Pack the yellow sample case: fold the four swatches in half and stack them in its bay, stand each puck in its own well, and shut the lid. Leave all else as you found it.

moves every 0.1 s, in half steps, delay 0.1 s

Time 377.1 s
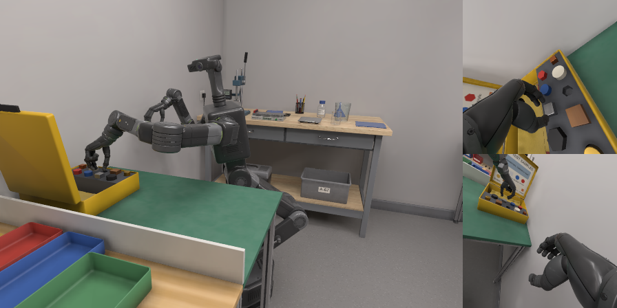C516 R391579660486596477427474436048t515515624i521578625m504579625r487579621l473581609e439603721 L361600532499599489599500490023t515473624i524435625m506435625r490460566l479461560e447555483

L462512462514492499500t500494499i500503499m500502499r500500498l500500498
L465518466512494499500t500497500i500502500m500502500r499500500l501500500e494510503
L476522475508496501500i500502500m500502500r500500499
L488524485t500495499i500503499m500503499r500499499l500500499
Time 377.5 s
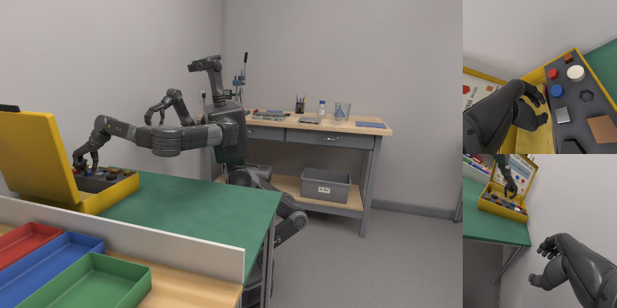C516 R391579660486596477427474436048t515515624i521578625m504579625r487579621l473581609e439603721 L354603525500600499600500494016t515468624i524438625m506438625r490460566l479461559e446558483

L497526494t500501500i500501500m501500500r500500501l500500501
L500528498500500500500t500497499i500502499m500502499r500500499l500500499
L502532500t500502501i500498501m500499501r500500501l500500501
L502530500t500498500i500499500m500501500
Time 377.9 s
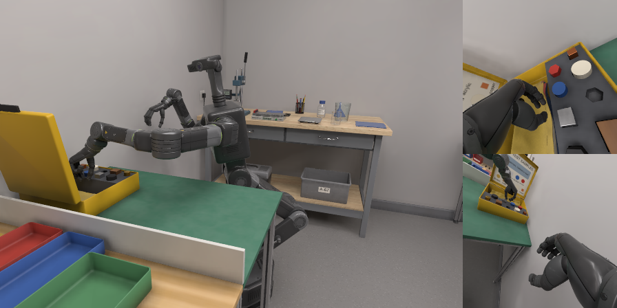C516 R391579660486596477427474436048t515515624i521578625m504579625r487579621l473581609e439603721 L353609523500600500600500495012t515467623i524440625m506439624r490460565l479461559e446560483

L502518500t500494499i500502500m500502500r500500498l500500498
Lt500501500i500499500m500499500r500500501l501500500
Lt500503501r500500501
hold
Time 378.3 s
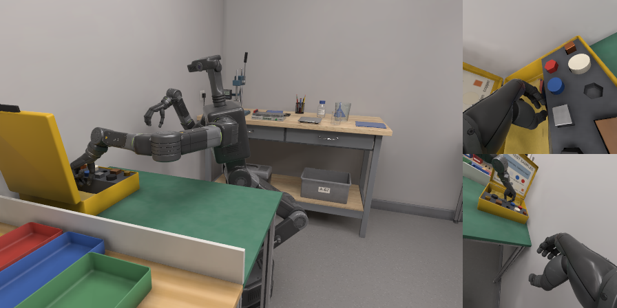C516 R391579660486596477427474436048t515515624i521578625m504579625r487579621l473581609e439603721 L353613523500600500600500495012t515466624i524439625m506439625r490460566l479461559e446562483

hold
L502496504
L503496508
L505498511
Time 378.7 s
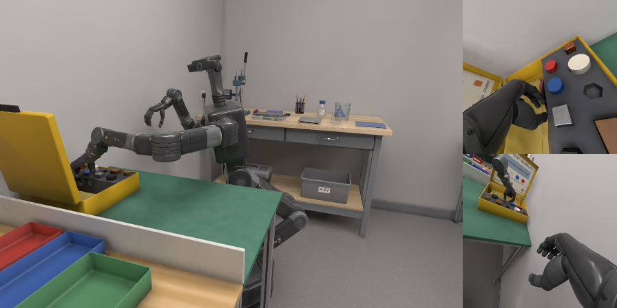C516 R391579660486596477427474436048t515515624i521578625m504579625r487579621l473581609e439603721 L353612524500600500600500495015t515468625i524438625m506438625r490460566l479461559e446562483

L507498511
L507498513
L505498515
L506498519
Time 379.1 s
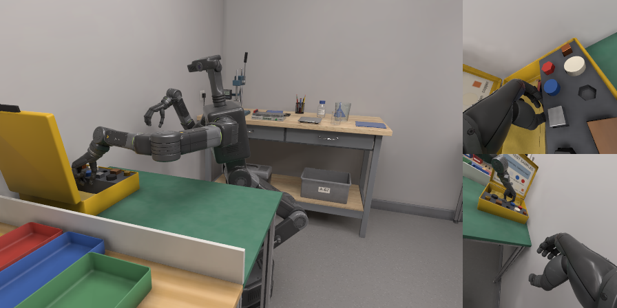C516 R391579659486596477427474436048t515515624i521578625m504579625r487579621l473581609e439603721 L353613526500600499600500495015t512468624i523438625m506438625r490460566l479461559e445562484

L508498521
L507498525t504501500i500501500
L509498529t506502500i501501500
L509498531
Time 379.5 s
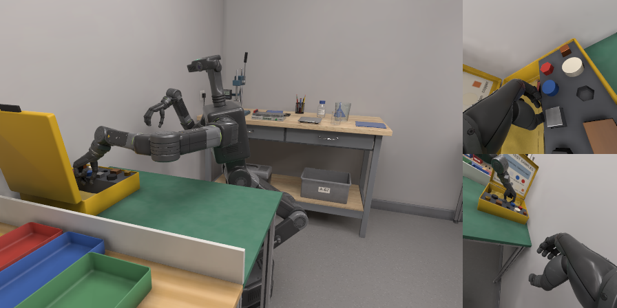C516 R390578659486596477427474436048t515515624i521578625m504579625r487579621l473581609e439603721 L354613528500600499600500496014t511466623i523437625m506438625r490460566l479461559e445562484

L510498535t508503501i501502500
L510498537t509504501e491494507
L512498541t510504502
L513498546t511505502i502503500
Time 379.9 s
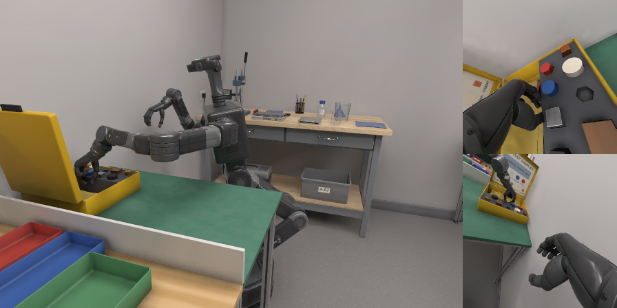C516 R390578658486596477427475436048t515515624i521578625m504579625r487579621l473581609e439603721 L354612529500600499600500497013t510466623i522437626m506438625r490460566l479461559e445561484

L513498548t513506502
L513498550t514506502
L513498550t515507502i502504499
Lt517507502i502504499
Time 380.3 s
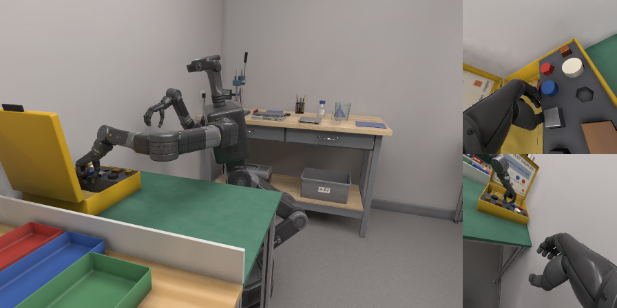C516 R390578659486596477427475436048t515515624i521578625m504579625r487579621l473581609e439604721 L355612530500600499600500498014t509466624i523437626m506438625r490460566l479461559e444560484

L511498545t518507502i502505499
Lt519507501
Lt520507501
Lt520506501i502504499
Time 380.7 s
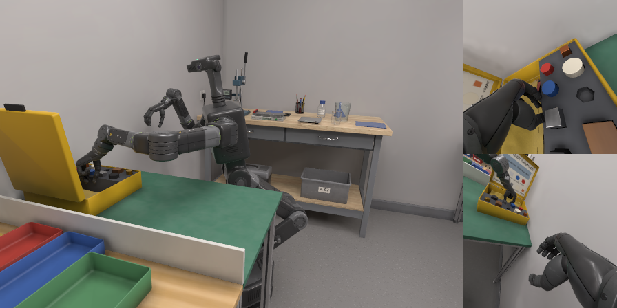C516 R390578659486596477427475436048t515515624i521578625m504579625r487579621l473581609e439604721 L355612531500600499600500497015t511468624i523438626m506438625r490460566l479461559e444560485

Lt521506501i502504498
hold
Lt521505500
hold
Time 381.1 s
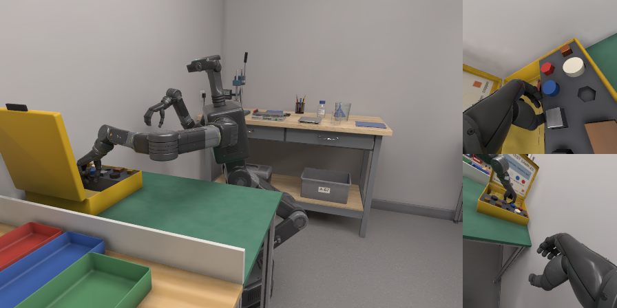C516 R391578659486596477427475436048t515515624i521578625m504579625r487579621l473581609e439604721 L355612532500600499600500496015t513469624i525439625m506438625r490460566l479461559e444561485

Lt520505500
hold
Lt520504500
Li500502500
